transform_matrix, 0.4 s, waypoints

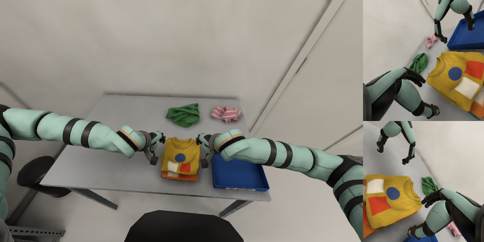R 391 -55 143, 0 0 -100, 90 44 1, 58, tips 13 4 104, 18 75 106, 3 74 105. L 386 127 143, 0 0 -100, -94 33 0, 57, tips 13 -4 104, 18 -74 105, 3 -74 105. Base. Camera 110 7 629, 66 6 -75, 8 -100 -1
right matrix: -0.441 0.897 0.004 0.391 0.897 0.441 0.004 -0.055 0.002 0.005 -1.000 0.143; gripper: 0.058; thumb: 0.013 0.004 0.104; index: 0.018 0.075 0.106; middle: 0.003 0.074 0.105
left matrix: -0.333 -0.943 0.002 0.386 -0.943 0.333 0.003 0.127 -0.003 -0.001 -1.000 0.143; gripper: 0.057; thumb: 0.013 -0.004 0.104; index: 0.018 -0.074 0.105; middle: 0.003 -0.074 0.105
base: 0.000 0.000 0.000

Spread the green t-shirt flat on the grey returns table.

right matrix: -0.416 0.909 -0.002 0.454 0.909 0.416 -0.001 -0.117 0.000 -0.002 -1.000 0.162; gripper: 0.059; thumb: 0.013 0.003 0.104; middle: 0.004 0.075 0.105
left matrix: -0.332 -0.943 0.001 0.441 -0.943 0.332 0.004 0.194 -0.004 0.001 -1.000 0.162; gripper: 0.058; index: 0.018 -0.075 0.105; middle: 0.003 -0.075 0.105
